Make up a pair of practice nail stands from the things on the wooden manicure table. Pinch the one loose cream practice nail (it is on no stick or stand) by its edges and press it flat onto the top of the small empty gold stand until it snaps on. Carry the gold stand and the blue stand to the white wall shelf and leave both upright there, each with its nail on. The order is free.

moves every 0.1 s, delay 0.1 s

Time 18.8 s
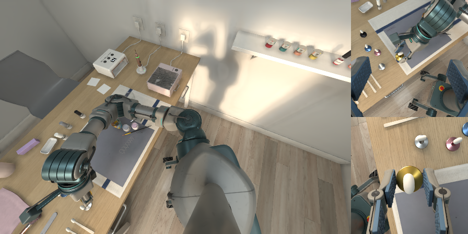C564 R420620234470586459419500559036e434618323 L434550210469564570589494546096e471578127 E403565

R501456529501514500500e510454522 L500500501500500500460
R502455529500513500500e512459519 L496505503499498500460
R502456528500513500500e515460519 L490513505498495499460
R502457528500514500500e518458517 L481524508498491498464
R502456528500514500500e523457519 L474532509497489497500
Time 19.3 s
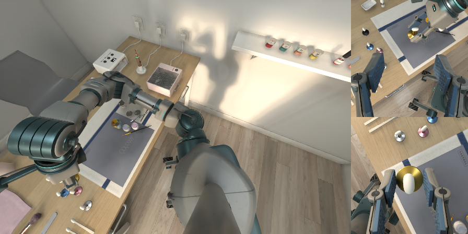C564 R421597249461586468437500577036e440594333 L431555211466566567586493550056e471579127 E403565

R502456528500513500500e524460515 L472537510497488497500
R502457528501513500500e524463511 L470539511497486497500
R501459526501513500500e524467509 L469539511496486496500
R502462523500512500500e521472506 L469539511496486497500
R502471518500509501500e514482503 L469539510497486497500
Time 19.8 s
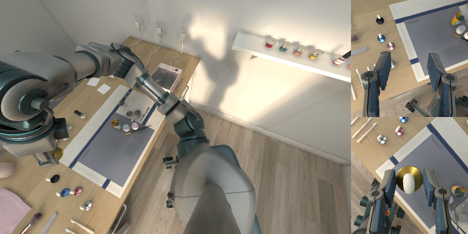C564 R421574264455587479458500591036e453572341 L414576217456572553571492570049e466584129 E403565

R502480512500506501500e510488502 L469539510497486497500
R501490506e505494500 L468541510496486497500
L469540511496486497500
L469540511497486497500
L469539510497486497500
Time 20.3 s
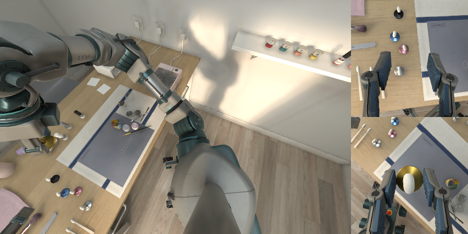C564 R422568268453586482464500593036e459566342 L397598222449578536551494586049e459588137 E403565

L470540510496486497500
L470539510496485497500
L470539510496486497500
L470540509496486498500
L474539508497488498500
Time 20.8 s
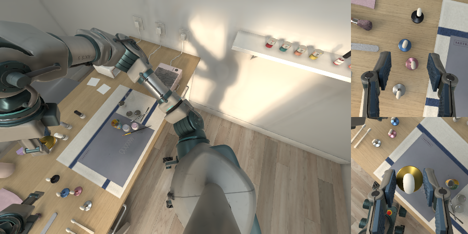C564 R422568268453586482464500593036e459566342 L380621228448584517527498596049e451594151 E403565

L479538506498491499500
L485537503499495500500
L490534501
L494528500
L497520500
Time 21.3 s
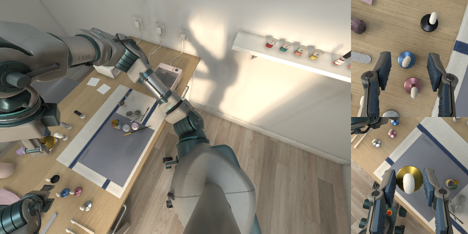C564 R422568268453586482464500593036e459566342 L370641230448585508517500599049e447603161 E403565

L499509500
hold
L501498499
hold
hold
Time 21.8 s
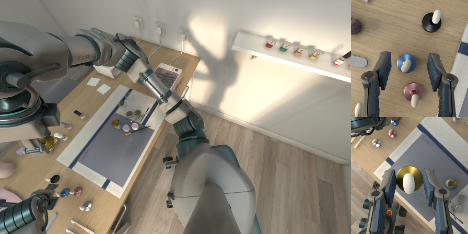C564 R422568268453586482464500593036e459566342 L369645231448585509517500599049e446606161 E403565

R501498499
L502497499
hold
L502497499
hold
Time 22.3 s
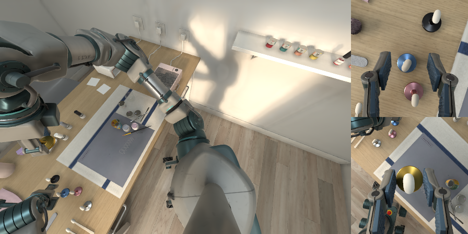C564 R422568268453586482464500593036e459566342 L369645231448585509517500599049e446606161 E403565

L502498499500499500500
hold
L502501499
L502506497
L502514496
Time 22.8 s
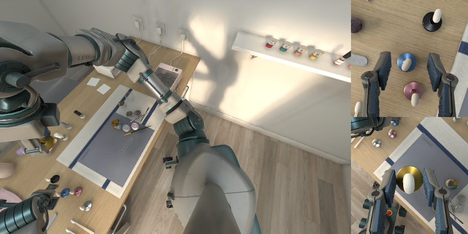C564 R422568268453586482464500593036e459566342 L370646230448585508516500599049e446606161 E403565

L502520497
L502522498
L502518498
L502511498
L501504499
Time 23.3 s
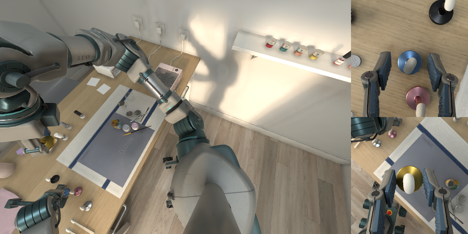C564 R422568268453586482464500593036e459566342 L370656229448585508516500599049e447611160 E403565

hold
hold
L502498499
hold
L501499499
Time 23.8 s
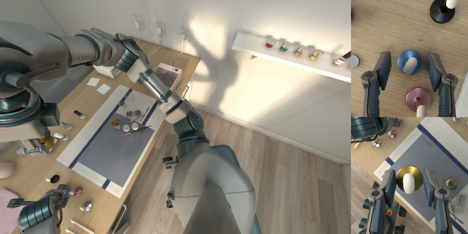C564 R422568268453586482464500593036e459566342 L370657229448585508516500599049e447612159 E403565

L501501499
L501503499
L501504499
L501504499
L501504500
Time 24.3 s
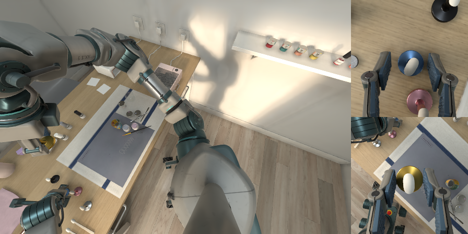C564 R422568268453586482464500593036e459566342 L370659229448585508516500599049e447613159 E403565

L501503500
L502503499
L501498499
hold
hold
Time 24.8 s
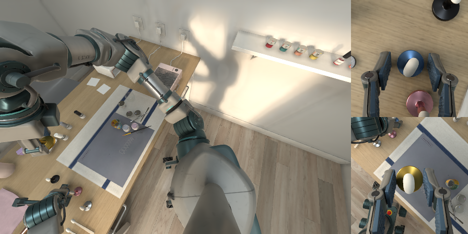C564 R422568268453586482464500593036e459566342 L370660229448585508516500599049e446614159 E403565

hold
hold
hold
L502498499
L502498499500500500460
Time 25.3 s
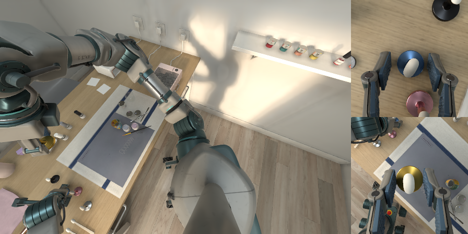C564 R422568268453586482464500593036e459566342 L370660229448585508516500599049e447614160 E403565

L501498499500500500460
L501498499500500500460
L501499500501500500463
hold
L501499499500500500500
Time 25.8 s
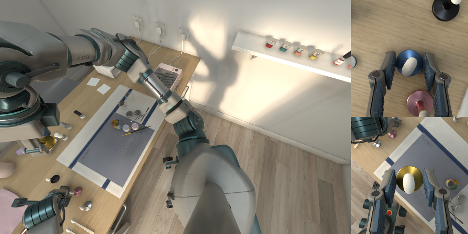C564 R422568268453586482464500593036e459566342 L370660229448585508516500599037e447614159 E403565

hold
hold
L501489499
L501478499
L502463500
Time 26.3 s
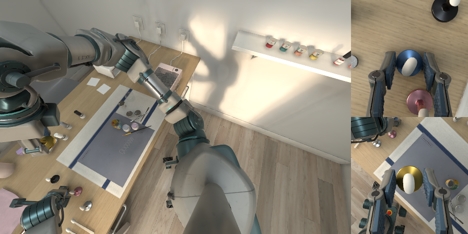C564 R422568268453586482464500593036e459566342 L370657229448585508516500599037e447613159 E403565

L503451499
L508446495
L514447490
L522452484
L529458479
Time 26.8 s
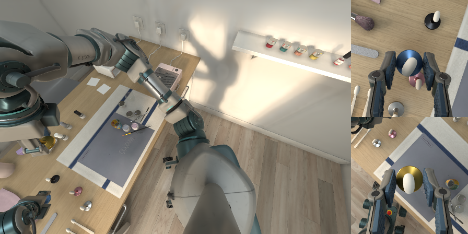C564 R422568268453586482464500593036e459566342 L374632227448585508516500599037e448601157 E403565

L533461476500499500500
L534462475
L534463475
L535463475
L535463475e517481479
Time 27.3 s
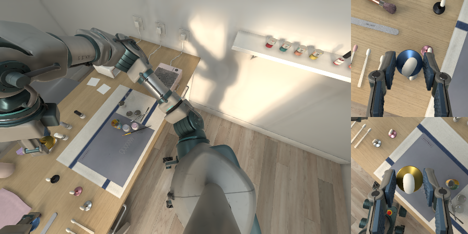C564 R422568268453586482464500593036e459566342 L391612214447584508515500599037e455592143 E403565

L535462475500499499500
L535462475
L535463475
L535463476499499499500
L534463476
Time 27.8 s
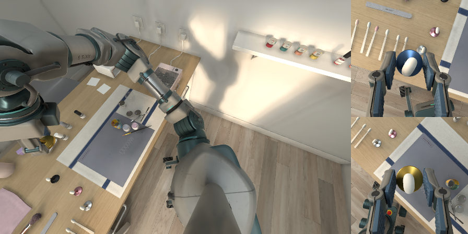C564 R422567268453586482464500593036e459566342 L410592201447585508514499599037e466582131 E403565

L535463475e526479484
L534464475e530478483
L534464477e532476486
L531467479500499500500e527482489
L524474483500499500500e518489493
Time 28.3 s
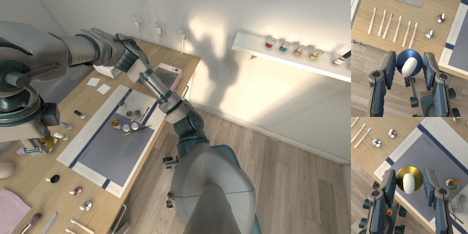C564 R421568268453586482464500593036e458566342 L427573189447585507513500599037e480571123 E403565

L515483489
L507491495
hold
hold
hold
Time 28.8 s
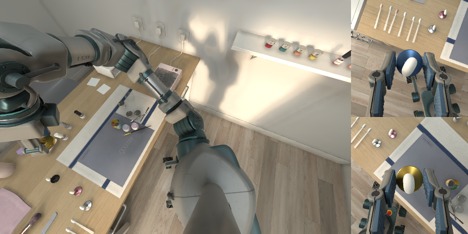C564 R421568268453586482464500593036e458566342 L432568185448585507512500599037e486568120 E403565

hold
hold
hold
hold
hold
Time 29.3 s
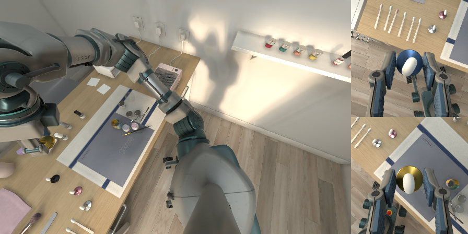C564 R421568268453586482464500593036e458566342 L432568185448585507512500599037e486568120 E403565

E506498
E525492
E553482
E585471
E614462
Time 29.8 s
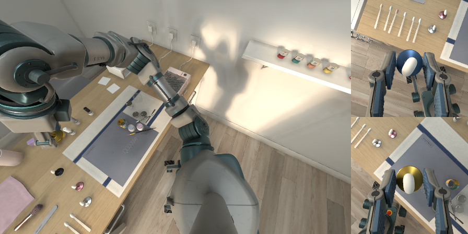C562 R426569278451586488477500597036e472567346 L426568193449585513525500597037e471568122 E410562

E637454
E652449
E659447
E656448
E644452
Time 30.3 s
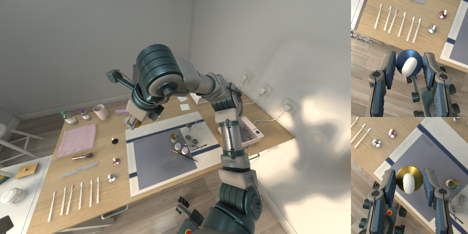C548 R476573313456586525550500586036e557571330 L418573252472585545585500553037e401573169 E454547

E624458
L501499499 E596468
E562479
hold
hold
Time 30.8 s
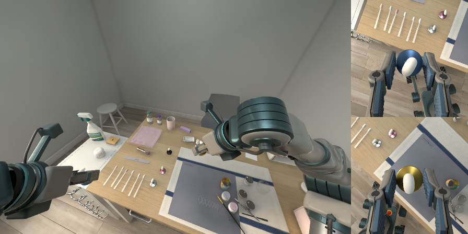C537 R524577311477586545589500546036e602575282 L442577291501585553600500499037e384577230 E487537

hold
hold
hold
hold
hold
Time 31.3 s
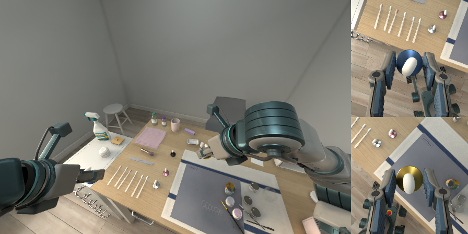C536 R526577310478586545590500543036e603575279 L443577292502585553600500496037e384577233 E488536

B500500498
B500500493
B500500487
B499499480
B499499472
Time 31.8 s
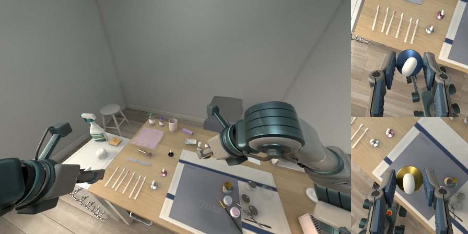C536 R526577310478586545590500543036e602575280 L443577292502585553600500496037e384577232 E488536

B499499466
B499499460
B499499454
B499499447
B498498442
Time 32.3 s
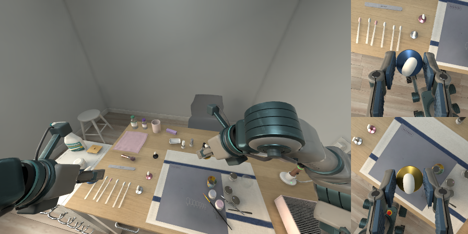C536 R526577310478586545590500543036e601575281 L443577292502585553600500496037e383577230 E488536

B498498437
B498498433
B498498429
B498498425
B498498423
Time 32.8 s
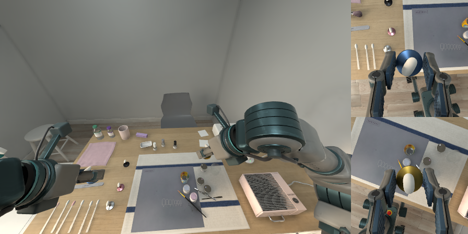C536 R526577310478586545590500543036e600575282 L443577292502585553600500496037e383577229 E488536

B498498420
B498498417
B497498416
B497498415
B498498414
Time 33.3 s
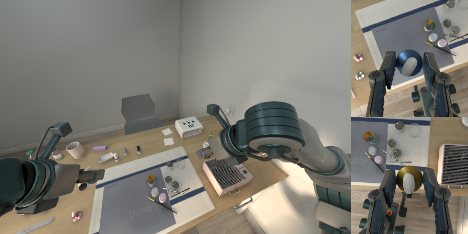C536 R526577310478586545590500543036e600575282 L443577292502585553600500496037e383577229 E488536

B498498415
B498498416
B498498419
B498498420
B497498423
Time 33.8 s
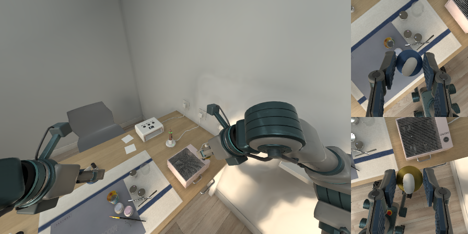C536 R526577310478586545590500544036e600575282 L443577292502585553600500496037e382577229 E488536

B498498427
B498498430
B498498434
B498498439
B499499444
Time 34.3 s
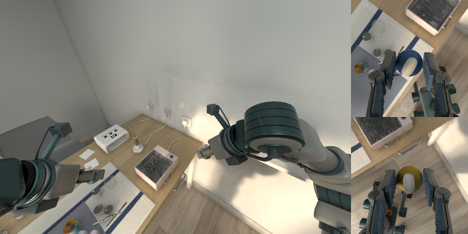C536 R526577310478586545590500544036e600575281 L443577292502585553600500496037e383577230 E488536

B499499449
B499499455
B499499461
B499499467
B499499474
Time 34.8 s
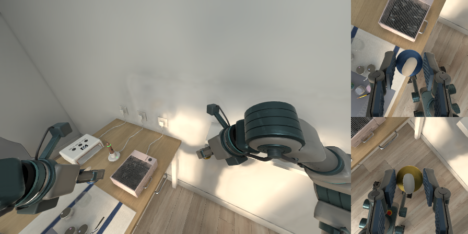C536 R526577310478586545590500544036e601575280 L443577292502585553600500496037e383577231 E488536

B499499481
B500500488
B500500495
B503500493
B508500483
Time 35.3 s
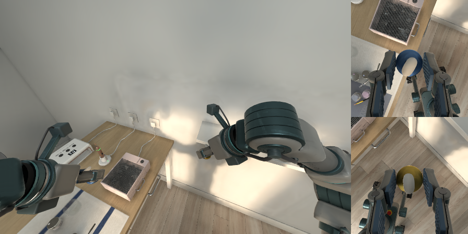C536 R526577310478586545590500543036e602575279 L443577292502585553600500496037e384577233 E488536

B514499469
B519498456
B524497445
B528497437
B531496430
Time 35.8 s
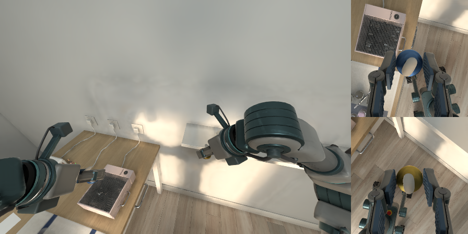C536 R526577310478586545590500543036e602575280 L444577292502585553600499496037e384577229 E488536

B532496426
B532496426
B531496428
B530497432
B526497439
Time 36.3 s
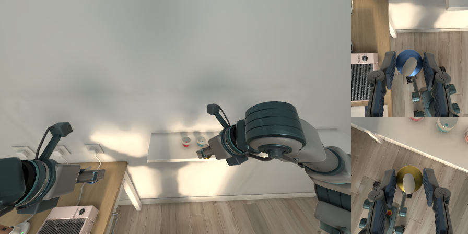C536 R526577310478586545590500544036e601575280 L444577292502585553600500496037e384577228 E488536

B522498448
B517498461
B512499474
B505500488
L499498497
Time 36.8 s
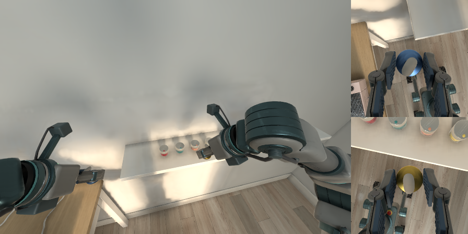C536 R526577310478586545590500544036e602575278 L443577292502585553600500496037e383577231 E488536

hold
hold
hold
hold
hold
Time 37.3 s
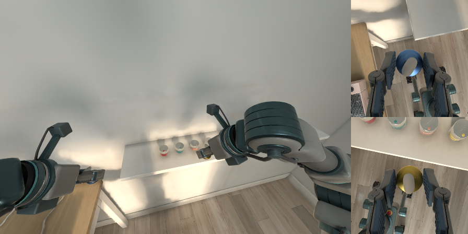C536 R526577310478586545590500543036e603575279 L443577292502585553600500496037e384577233 E488536

hold
L503501507
L506504517
L511508530
L514510539
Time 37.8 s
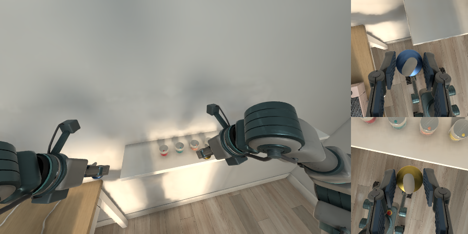C536 R526577310478586545590500543036e603575279 L445579297502585553600500496037e385577235 E488536

L516511544
L516512545501501500500
L515515542
L512519536
L507524526
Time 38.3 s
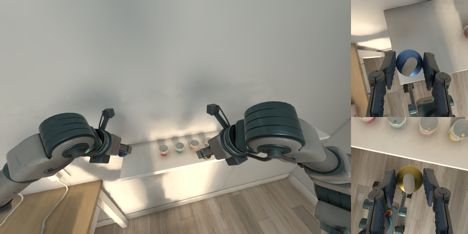C536 R526577310478586545590500543036e603575279 L453587321502585552600500496037e395579249 E488536

L502528515
L499525507
L498518503e495509501
L499508500
hold
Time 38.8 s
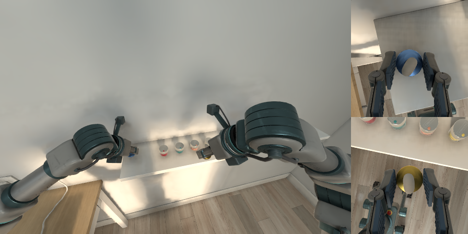C536 R526577310478586545590500543036e603575279 L454600328502585553600500496037e395585253 E488536

L500499498
hold
hold
L499500499
L500502499
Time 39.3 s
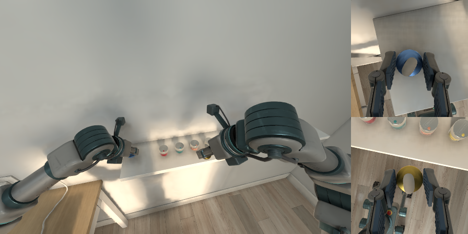C536 R526577310478586545590500543036e603575279 L454600328502585553600500495037e394585252 E488536

L500503499
L500503498
L500504498
L500504499
L499503499
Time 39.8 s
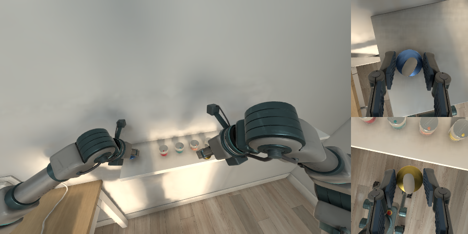C536 R526577310478586545590500543036e603575279 L454603328502585553600500495037e394587253 E488536

L499503499
L500503498
L500504498
L500504499
L500504499
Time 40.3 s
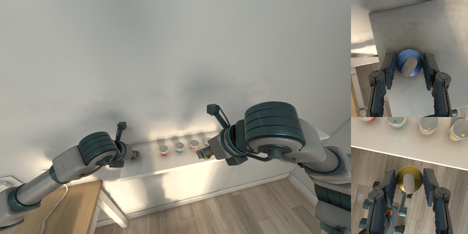C536 R526577310478586545590500543036e603575279 L454606328502585553600500495037e393588253 E488536

L500503498
L500503498
L500498499
hold
hold
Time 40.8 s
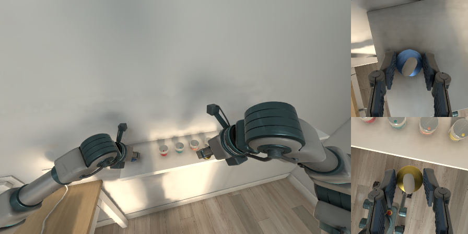C536 R526577310478586545590500543036e603575279 L454607328502585553600500495037e393589253 E488536

hold
hold
hold
L499499499500500500512
hold
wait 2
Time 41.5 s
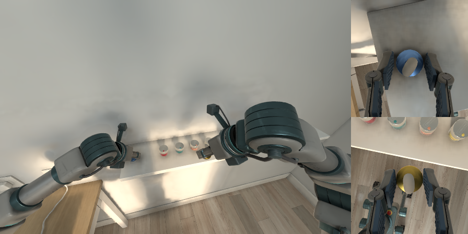C536 R526577310478586545590500543036e603575279 L454607328502585553600500495048e393589253 E488536

L500498498
R493500500 L500491496
R484502502 L499482492
R471504504 L497470486
R460506505500499500500 L493460480
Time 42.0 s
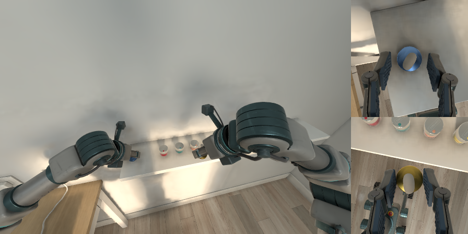C536 R521578311478586545590500543036e600574280 L453602326502585553600500495049e393587252 E488536

R452507507 L482464473
R449509507501498500500 L470474467
R448509508 L462482464
R448509508501499501500 L460485463
R449509508 L461486463
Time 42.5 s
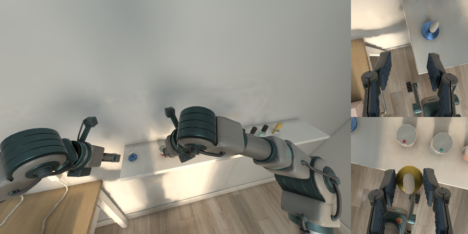C536 R495583316478587544589499545036e581572287 L440587310503585553600500495049e386583241 E488536

R451509508501499501500e458499505 L464487465e480505470
R458512508 L472489473e485504476
R467518508501499501500 L482492481
R480525508 L492495490
R492530508
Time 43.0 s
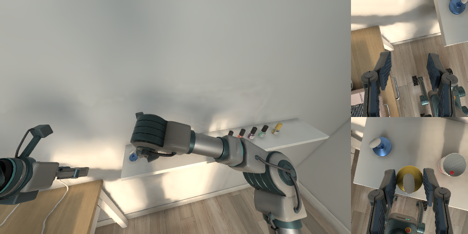C536 R473592321477587544589499546036e561572290 L425582296503585553600499495049e377586228 E488536

R499526506
R502520503
R501511501
R501503499
hold
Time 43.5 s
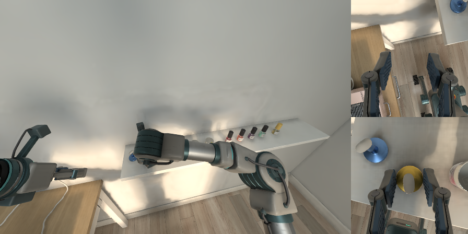C536 R471603323477586545589500547036e561578294 L425582296503585553600500496049e376586227 E488536

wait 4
L502498499
hold
hold
hold
R501500499
R501502499
R502504499
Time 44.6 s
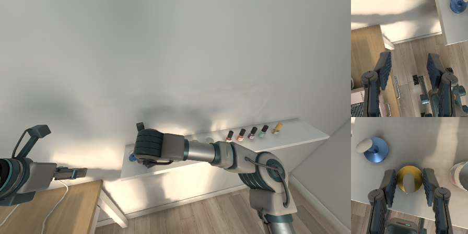C536 R471603323477586545589500547036e561578294 L425582296503585553600500496049e376586227 E488536

R502504499
R501503499
R501503499
R502504499
R502504500
